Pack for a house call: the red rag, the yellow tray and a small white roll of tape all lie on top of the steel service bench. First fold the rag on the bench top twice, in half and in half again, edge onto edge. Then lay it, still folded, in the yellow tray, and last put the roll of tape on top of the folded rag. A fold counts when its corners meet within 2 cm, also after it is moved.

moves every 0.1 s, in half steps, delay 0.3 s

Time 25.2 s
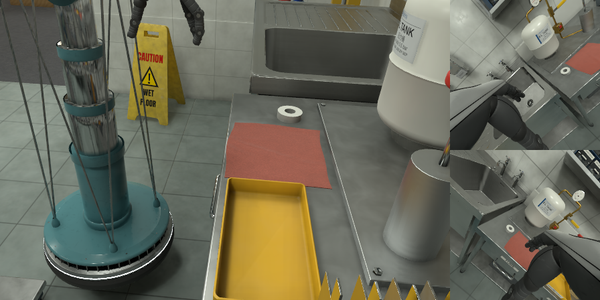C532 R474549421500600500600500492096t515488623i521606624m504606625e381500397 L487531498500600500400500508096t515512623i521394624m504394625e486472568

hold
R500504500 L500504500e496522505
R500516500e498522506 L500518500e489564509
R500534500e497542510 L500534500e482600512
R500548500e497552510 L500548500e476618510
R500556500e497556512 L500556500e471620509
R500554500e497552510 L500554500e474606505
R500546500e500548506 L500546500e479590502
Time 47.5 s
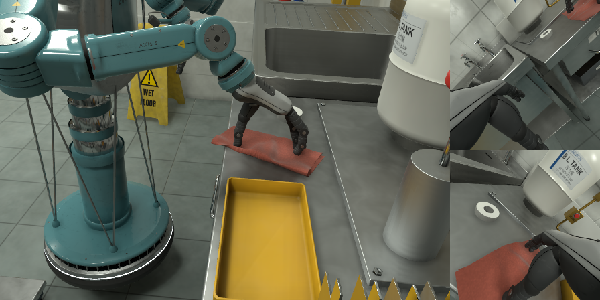C532 R522593402502600500600498490096t516493623i521604624m505604625e427548383 L487596498500600500400500508096t515512623i521394624m504394625e490559566

R496510499500466500500
R496510499501468498500m500499500
R498510501501474498500
R496510499500482500500
R498510499500490500500
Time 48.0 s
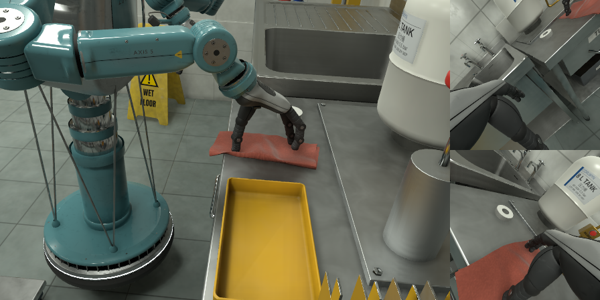C532 R521593402502600500597498524096t515493623i521604624m504605626e427545382 L487596498500600500400500508096t515512623i521394624m504394625e490559566

hold
hold
hold
hold
Rt499501500m500499500
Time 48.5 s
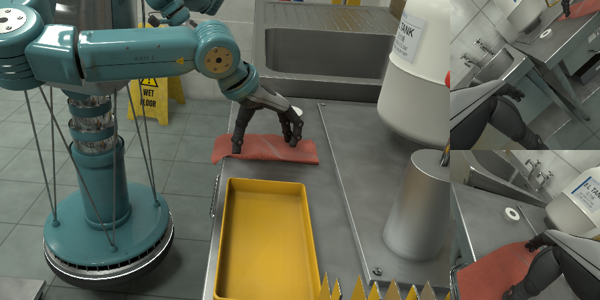C532 R521593402502600500593498537096t516493624i521604624m504605625e427545382 L487596498500600500400500508096t515512623i521394624m504394625e490559566

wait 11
R500504500t499502501i500499501
R496480501501500498500t499511502i500491501m500494500
R489456501501504496500t500516501i500485501m500488500
R473460501502514486500t500512500m500488500
R458482503501524480500t500508499i500490499m500488500
R455498504502524478500t500509500i500489500m500488500
R464502511503518480500t500513500i500488500m500488500
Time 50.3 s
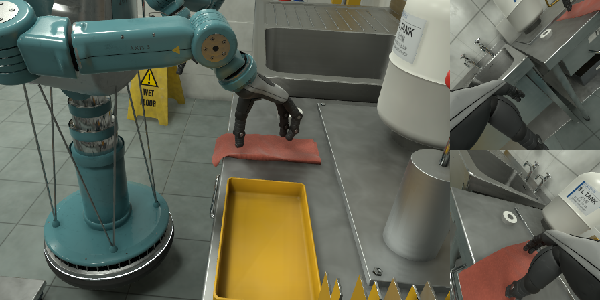C532 R520589402503600500593497536079t515502625i521595626m504598625e426543380 L487596498500600500400500508096t515512623i521394624m504394625e490559566

R467504516504514485500t500511500i500488500m500488500e490402499 Le498500499
R461504512506516487500t500503500i500495500m500489500e480446505
R461502508504518485500t500502500i500495500m500495500e468474504
R461504506505518483500t500499500i500499500m500500499e468488504 Le500498500
R459508507503522482500m500499500
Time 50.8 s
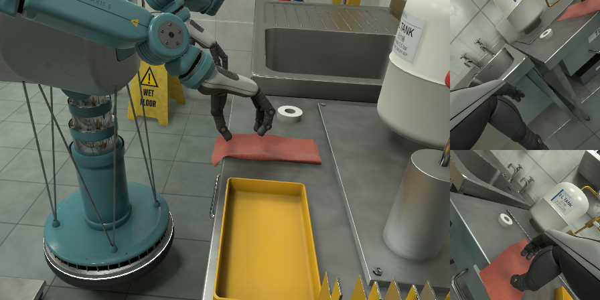C532 R510587404521598500596479518042t515520625i521575625m504577625e416515376 L487596498500600500400500508096t515512623i521394624m504394625e490559566

R454508508502526478500t500501500i500499500m500499500
R458512509504522472500t500505499i500496499m500498500
R471518507503516468500t500502500i500499500m500498500
R482524503499508466500t500504500i500498500
R491526504497502464500t500499500i500501500
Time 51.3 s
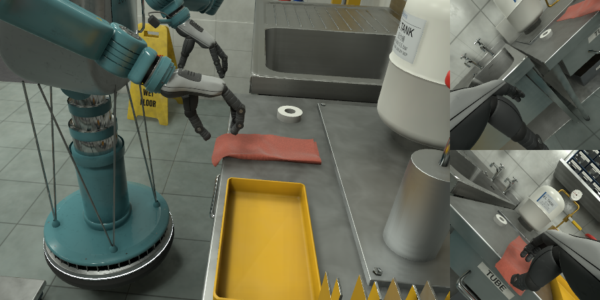C532 R499588405538593497593462498038t515520625i521573625m504573625e407511377 L487596498500600500400500508096t515512623i521394624m504394625e490559566

R498524501497500466500
R501522502498498470500
R508518502498498479500
R512514501499500487500
R519508499500500494500
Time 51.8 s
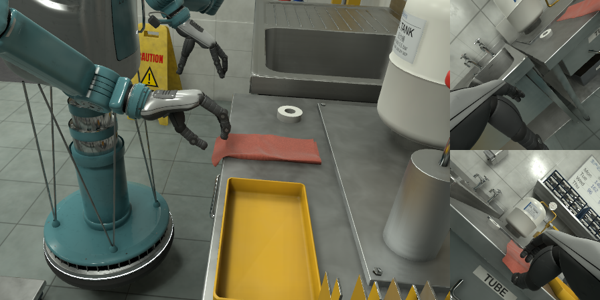C532 R497593406562579495578438494035t515522624i521571625m504572625e409519376 L487596498500600500400500508096t515512623i521394624m504394625e490559566

R526506497
R521496498
R511488499
R501482498
R498480499
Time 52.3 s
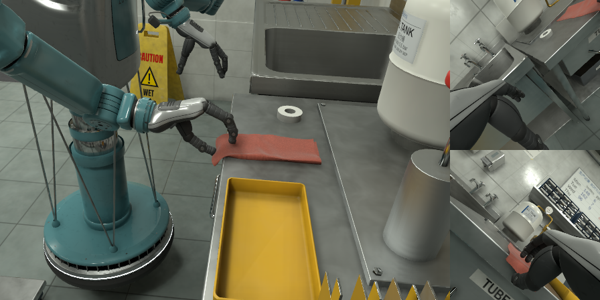C532 R501596406570571495571430495036t515521624i521572625m504572625e413526377 L487596498500600500400500508096t515512623i521394624m504394625e490559566

R500482500
R502482501
R500488500
R500494500
hold
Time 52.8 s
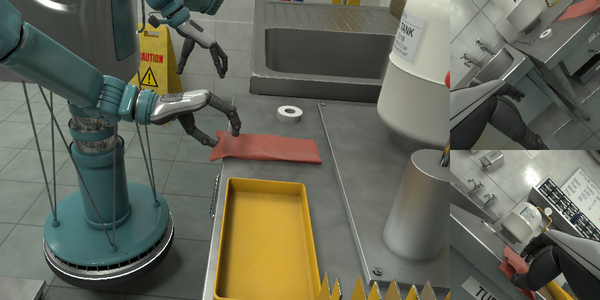C532 R502591406570571495571430495036t515521624i521572625m504572625e412524376 L487596498500600500400500508096t515512623i521394624m504394625e490559566

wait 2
R498502499t500504500i500497500m500496500
R496502501t500505500i500496500m500495500
R496502501m500495500
R496502501t500504500i500496500m500495500
R496502501t500504500m500495500
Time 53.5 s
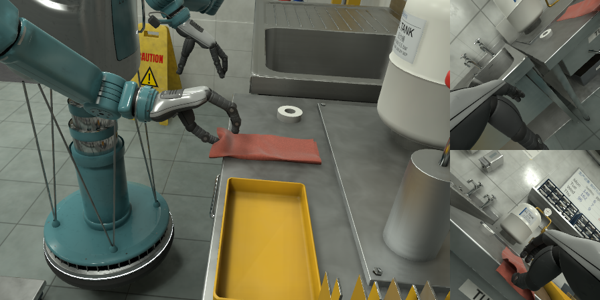C532 R502590406570571495571430495032t515523624i521570625m504570625e412523376 L487596498500600500400500508096t515512623i521394624m504394625e490559566

R496502501i500496500m500495500
R496502499t500504500i500496500m500495500
R496504499t500504500i500496500m500495500
R496504501t500504500i500496500m500495500
R496502501t500504500i500496500m500495500
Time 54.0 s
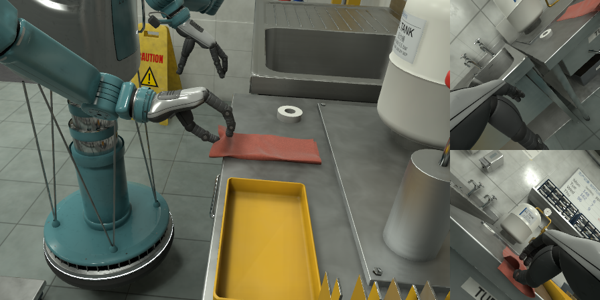C532 R501590406570571495571430495019t515529624i521565625m504562625e411522376 L487596498500600500400500508096t515512623i521394624m504394625e490559566

R496502501t500504500i500496500m500495500
R496502501t500504500i500496500m500495500
R496504501t500504500i500496500m500495500
R496504501t500504500i500496500m500495500
R496502499t500504500i500496500m500495500
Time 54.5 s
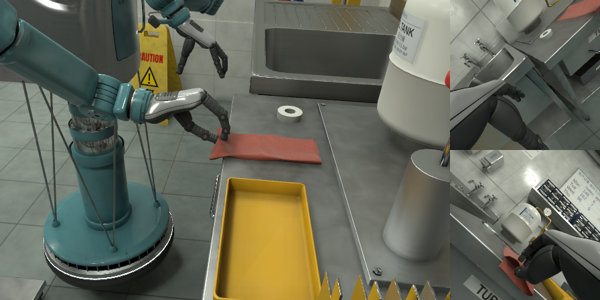C532 R500591406570571495571430495007t516535624i521559625m504554625e411522376 L487596498500600500400500508096t515512623i521394624m504394625e490559566

R498498499t500505500i500495500
R504494499500502506500t499506500i500494500
R509490498501502513500t499507499i500493499
R513484497500500521500t500503499
R515482498503500528500t500508497i500494498m500496498
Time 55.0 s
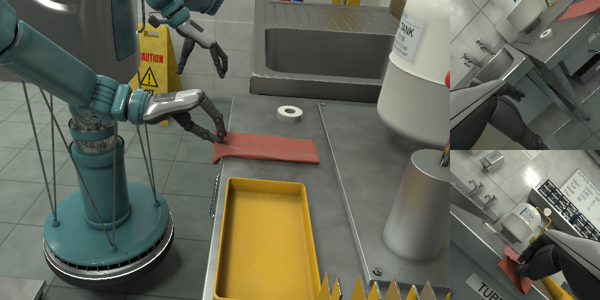C532 R499592406570571495571430495000t516538625i521555626m504549626e411522376 L487596498500600500400500508096t515512623i521394624m504394625e490559566

R519478497504500532500t501513496i499492497m500494497
R521478498503500536500t501516495i499491497
R523478498504500536500
R523480500504500536500
R525482499504500536500m501495497
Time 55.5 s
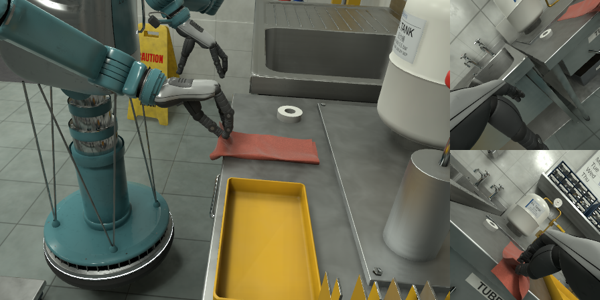C532 R502588405552585495585448493000t515539625i521552626m504548626e408517377 L487596498500600500400500508096t515512623i521394624m504394625e490559566

R528484497504500536500
R534486497504500536500
R538488496504500538500
R544488498503500540500
R546488498504500538500
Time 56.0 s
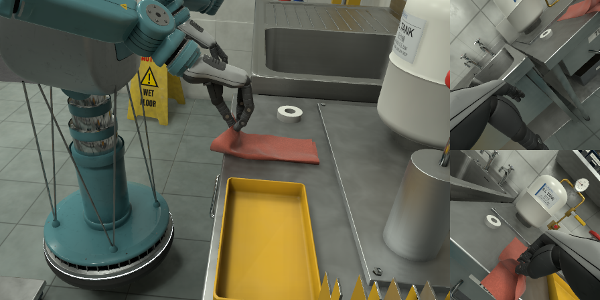C532 R508583405522598498597478492000t515539625i521552626m504548626e412516376 L487596498500600500400500508096t515512623i521394624m504394625e490559566

R548492499504498538500
R551496497504498538500
R555500496502500538500
R555506495503500536500
R557514495502500532500
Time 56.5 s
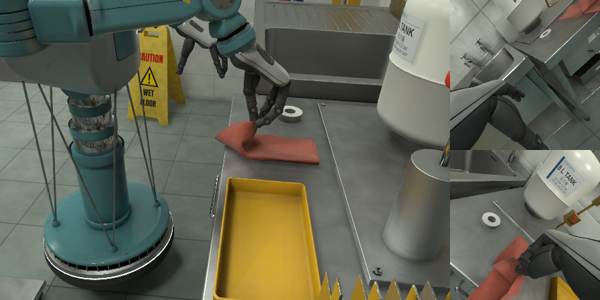C532 R518580404491600501599509492000t515539625i521552626m504548626e430533379 L487596498500600500400500508096t515512623i521394624m504394625e490559566

R559520496500500523500
R555522495500500516500
R547522494499500510500
R528516495
R511506497
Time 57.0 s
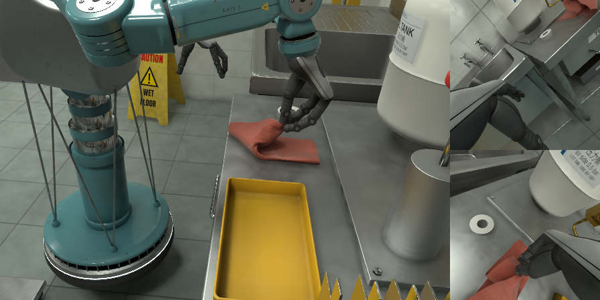C532 R533583404461592503592539494000t515539625i522552626m504548626e457539392 L487596498500600500400500508096t515512623i521394624m504394625e490559566

hold
hold
hold
R483488502499502496500
R466474503499502489500
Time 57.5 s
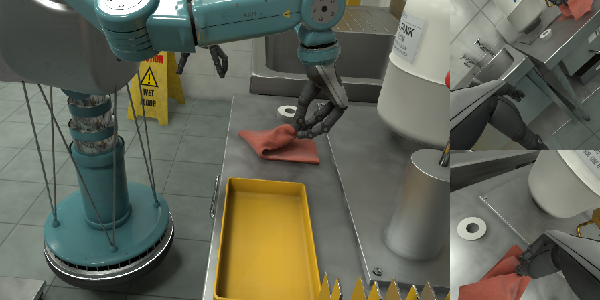C532 R538585403458591503590542494000t515539625i522552626m504548626e465539398 L487596498500600500400500508096t515512623i521394624m504394625e490559566

R452470501498500483500
R449472503499500481500
R447476504498500477500
R447480504498500470500
R445486504497500466500
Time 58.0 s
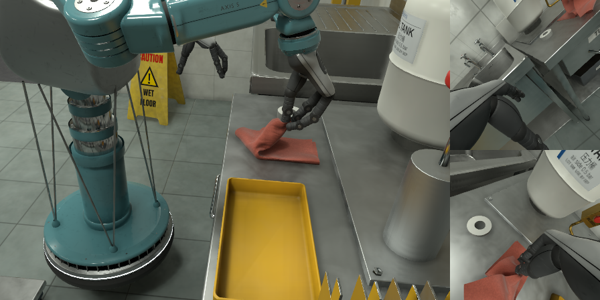C532 R531580403466594502594534493000t515539625i522552626m504548626e457539392 L487596498500600500400500508096t515512623i521394624m504394625e490559566

R445492505497500466500
R446498506499500466500
R451502505497500466500
R453508504497500464500
R455514504497498464500
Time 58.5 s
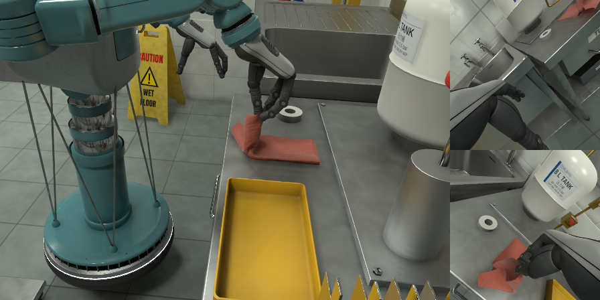C532 R518577404494600499599506492000t515539625i522552626m504548626e432534380 L487596498500600500400500508096t515512623i521394624m504394625e490559566

R459518505497498466500
R463520506499498466500
R470520504500500469500
R474518503499500473500
R483514502498500477500
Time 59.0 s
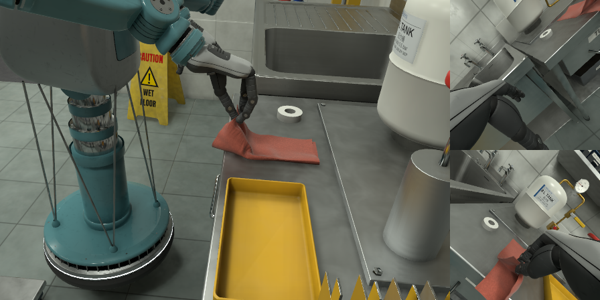C532 R508580405525597497596474493000t515539625i521552626m504548626e412515376 L487596498500600500400500508096t515512623i521394624m504394625e490559566

R487510501498500483500
R493504502499500489500
hold
hold
hold
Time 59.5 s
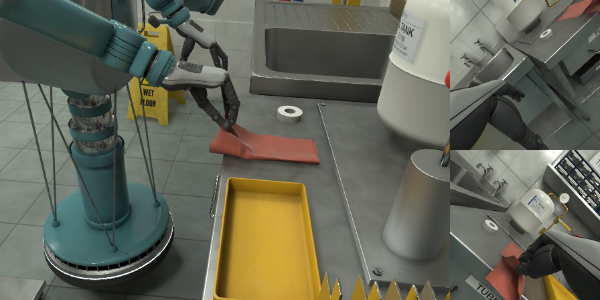C532 R503583405544590496590456493000t515539625i521552626m504548626e407512377 L487596498500600500400500508096t515512623i521394624m504394625e490559566

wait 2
R496508499500500494500
R492516500498500485500
R487524501498500479500
R485526500497500474500
R485526502497500472500
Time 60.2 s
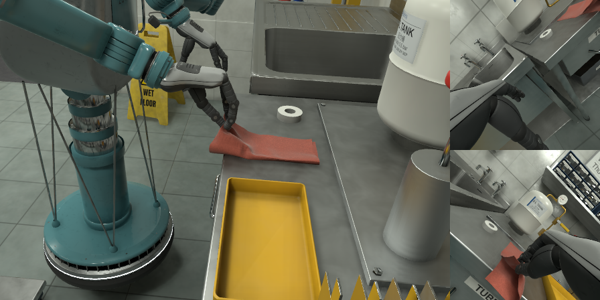C532 R503583405546589496588454493000t515539625i521552626m504548626e407512377 L487596498500600500400500508096t515512623i521394624m504394625e490559566

R487522503499498473500
R491518502500498479500
R494514500498500485500
hold
R499502502
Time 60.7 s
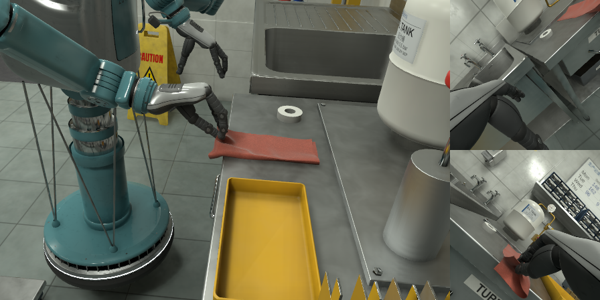C532 R500589406565576495575435494000t515539625i521552626m504548626e410519376 L487596498500600500400500508096t515512623i521394624m504394625e490559566

hold
hold
hold
hold
hold
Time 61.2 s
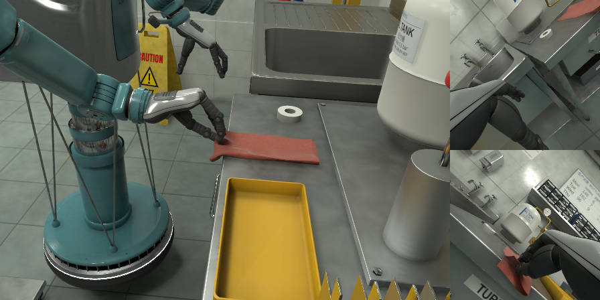C532 R499591406570571494571430495000t515539625i521552626m504548626e411522376 L487596498500600500400500508096t515512623i521394624m504394625e490559566

R502498499t501511496i499494498m501498499
R504498499t500497499i500508501m500512501
R504496499501500498500t500481499i500521500m500529502
R502496501t500475500i500527500m500528500
R500496500t500479500i500521498
R496496499m500508498
R492496500
R485498502
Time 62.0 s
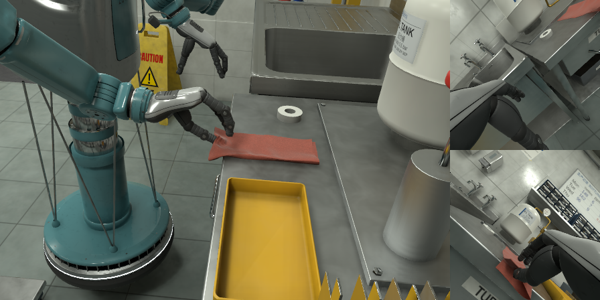C532 R500590406571571495570429494030t515525625i521568627m504571627e411522376 L487596498500600500400500508096t515512623i521394624m504394625e490559566

R482500503
R481502503
R483504502
R487508501
R494514500
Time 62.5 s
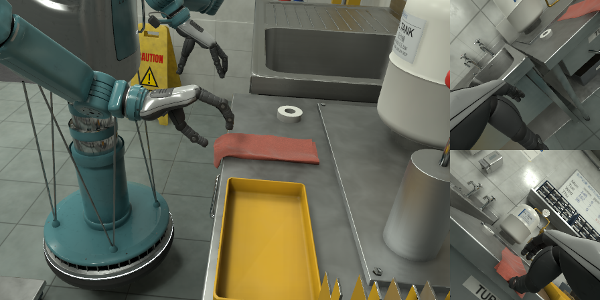C532 R497589406571571495570429495050t515514625i521579626m504579625e410521376 L487596498500600500400500508096t515512623i521394624m504394625e490559566

R498518499
R502520501
R504520499
R506518500
R508514500
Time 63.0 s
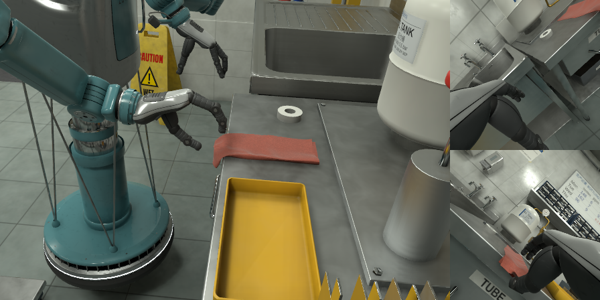C532 R495592406571570495570429494050t515514625i521579626m504579625e410521376 L487596498500600500400500508096t515512623i521394624m504394625e490559566

R506508500
hold
hold
hold
R513502499
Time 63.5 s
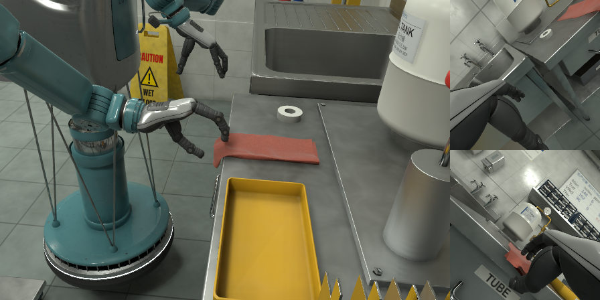C532 R496596406571571495570429494050t515514625i521579626m504579625e412525376 L487596498500600500400500508096t515512623i521394624m504394625e490559566

R526504497
R532502496
R530500498
R526498497
R521496498
R513490499
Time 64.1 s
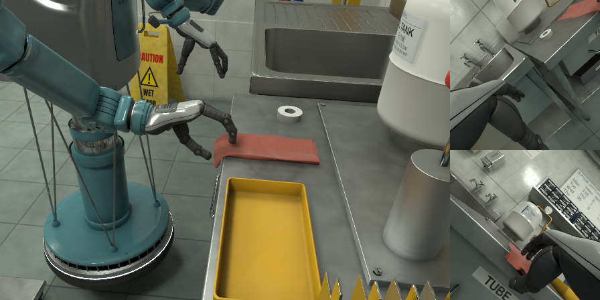C532 R500597406571570495570429494050t515514625i521579626m504579625e414527377 L487596498500600500400500508096t515512623i521394624m504394625e490559566

R506484500
R502482501
R500482500
R500480500
R500480500
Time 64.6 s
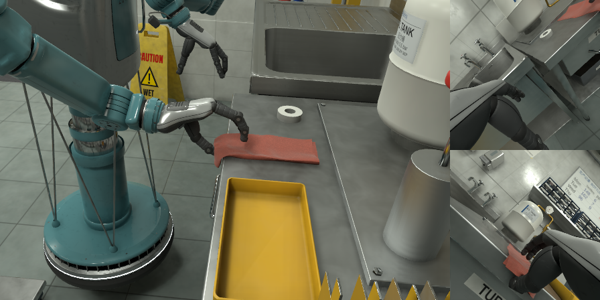C532 R505595405571571495570429494050t515514625i521579626m504579625e414527377 L487596498500600500400500508096t515512623i521394624m504394625e490559566

R500482500
R500484500
R500490500
hold
hold
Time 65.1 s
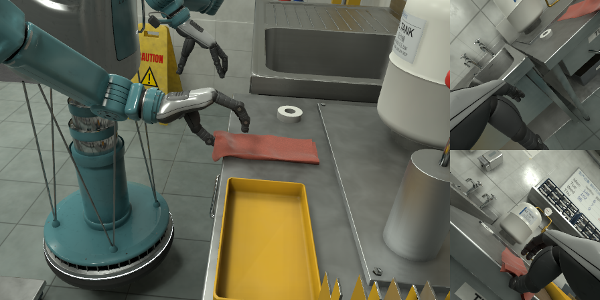C532 R505590405571571495570429494050t515514625i521579626m504579625e413524376 L487596498500600500400500508096t515512623i521394624m504394625e490559566

R498502499t500505500i500497500m500497500
R494504500t500507500i500495500m500495500
R494504500i500494500m500495500
R494504500t500505500i500494500m500495500
R496502501t500505500i500494500m500495500
R494502500t500505500i500494500m500495500
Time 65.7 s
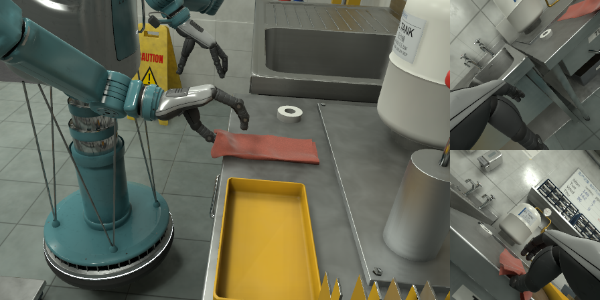C532 R505589405571571495570429494044t515517625i521576626m504577625e412523376 L487596498500600500400500508096t515512623i521394624m504394625e490559566

R494502500t500505500i500494500m500495500
R494504500t500506500i500494500m500495500
R496504501t500506500i500494500m500495500
R496504501t500506500i500494500m500495500
R496502501t500505500i500494500m500495500
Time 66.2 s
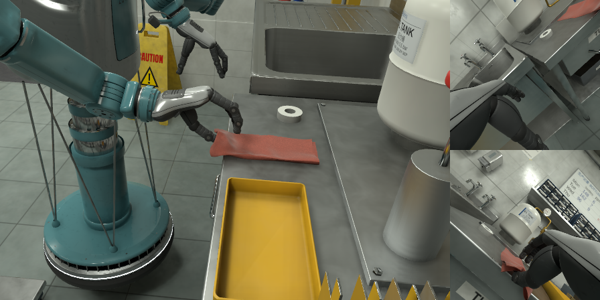C532 R503590405571571495570429495028t515525625i521567626m504569625e412523376 L487596498500600500400500508096t515512623i521394624m504394625e490559566

R494502500t500506500i500494500m500495500
R494502500t499506500i500493500m500495500
R496504501t499506500i500493500m500495500
R496504501t500506499i500493499m500495500
Rt500507499i500492498m500495500
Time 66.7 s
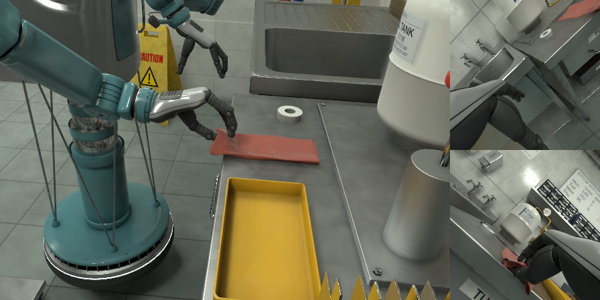C532 R502590406571570495570429494013t516532625i521559626m504562625e412523376 L487596498500600500400500508096t515512623i521394624m504394625e490559566

R496502499t500507499m500494499
R496502499m500494499
R496502501t500502499i499497499m500494500
R498500501499500502500m500494500
R502496501500500506500t501506498i499495498m500499499
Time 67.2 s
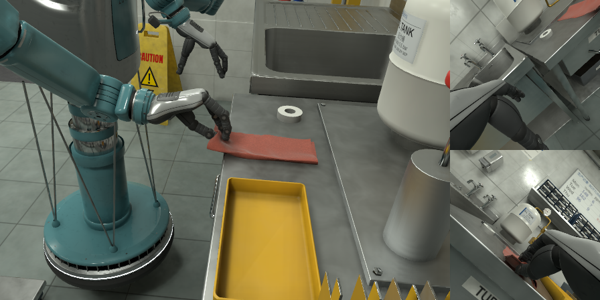C532 R501591406571571495570429494000t515539625i522552626m504554626e412523376 L487596498500600500400500508096t515512623i521394624m504394625e490559566

R507490498501500513500t501512497i499493497m501499498
R509484498502500521500t502516495i499491496m501498497
R511482499503500528500t502517495
R515478498504500532500
R519478497503500536500e487482503
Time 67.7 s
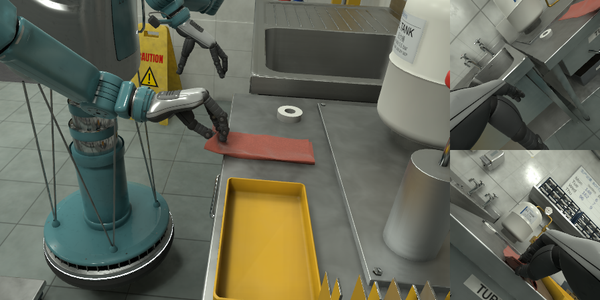C532 R500591406568573495572431494000t514537625i522549625m504550626e411521376 L487596498500600500400500508096t515512623i521394624m504394625e490559566

R521478498502500538500
R523480498504500536500
R525482499504500536500
R528486497504500536500
R532488496504502536500
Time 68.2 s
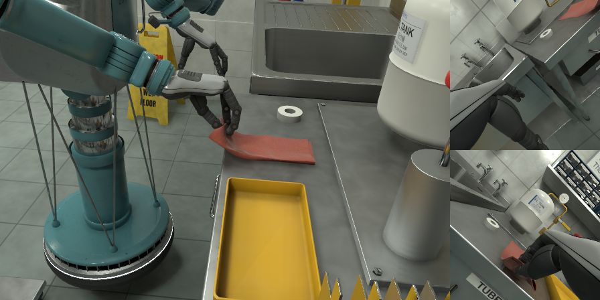C532 R504586405543590496590457493000t514538626i522549625m504551625e408515377 L487596498500600500400500508096t515512623i521394624m504394625e490559566

R538488496504500538500
R544488498504500538500
R548490499504498538500e584578513
R548494499504498538500e595578524
R549498497504500538500e603562533
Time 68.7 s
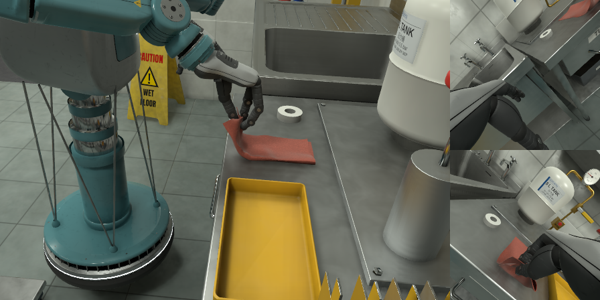C532 R511582404512599499599488491000t514538626i522549625m504551625e416522376 L487596498500600500400500508096t515512623i521394624m504394625e490559566

R549500495502500538500
R551506497502500538500
R555512496502500532500
R557520495500500523500
R554520494500500516500
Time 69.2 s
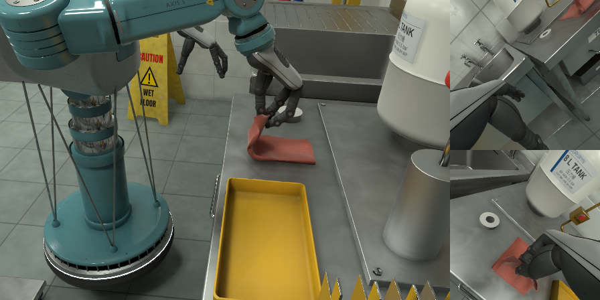C532 R523581404478597502597522492000t514538626i522549625m504551625e441538383 L487596498500600500400500508096t515512623i521394624m504394625e490559566

R545520494499500510500
R528514495
R511506497
hold
hold
